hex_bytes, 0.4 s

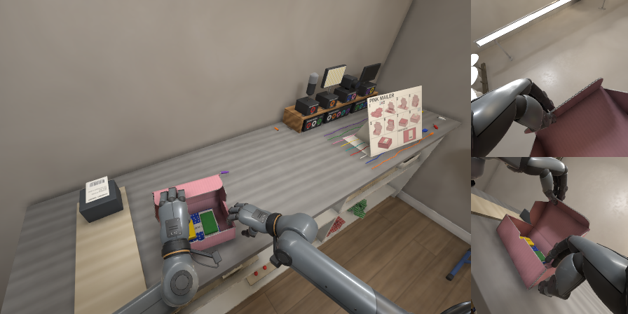R 8 599 354, -36 90 25, -74 -44 50, 40, tips 16 19 124, 26 75 125, 6 75 124, -15 75 121. L -161 455 362, -25 38 89, 10 92 -37, 0, tips 16 -40 123, 24 -54 124, 6 -55 126, -13 -53 122. Base. Camera 1475, 0 65 76, 100 0 0

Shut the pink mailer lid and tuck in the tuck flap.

8028047FA8008008009747FF7ED8008028167FF8008128037FF81D8018088277A07EA811808FFC7FF8298158007E78098007EA8098007EB805800800800
